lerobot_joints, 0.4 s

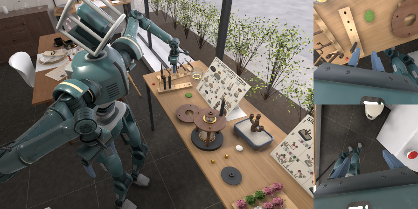R joints 99 95 -73 133 -72 109 48, 268 -369 431, 0 0 -100, -12 -99 0, 97. L joints 51 118 -85 109 -83 56 0, 198 576 235, 0 1 -100, 16 -99 -1, 34. Torso joints 493. Base. Camera 651 -659 1053, -34 67 -66, 91 40 -7
{"right_j1.pos": 99.3, "right_j2.pos": 94.6, "right_j3.pos": -73.0, "right_j4.pos": 132.7, "right_j5.pos": -72.2, "right_j6.pos": 109.4, "right_j7.pos": 48.2, "right_grip.pos": 88, "left_j1.pos": 50.6, "left_j2.pos": 117.6, "left_j3.pos": -84.9, "left_j4.pos": 109.5, "left_j5.pos": -82.7, "left_j6.pos": 55.6, "left_j7.pos": -0.1, "left_grip.pos": 31, "t1.pos": 492.9, "forward.pos": 0.0, "left.pos": 0.0, "turn_left.pos": 0.0}

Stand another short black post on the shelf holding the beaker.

{"right_j1.pos": 99.3, "right_j2.pos": 94.5, "right_j3.pos": -73.0, "right_j4.pos": 132.7, "right_j5.pos": -72.3, "right_j6.pos": 109.4, "right_j7.pos": 48.1, "right_grip.pos": 88, "left_j1.pos": 53.3, "left_j2.pos": 121.1, "left_j3.pos": -95.1, "left_j4.pos": 102.8, "left_j5.pos": -77.7, "left_j6.pos": 50.3, "left_j7.pos": -14.2, "left_grip.pos": 31, "t1.pos": 492.8, "forward.pos": 0.0, "left.pos": 0.1, "turn_left.pos": 0.0}
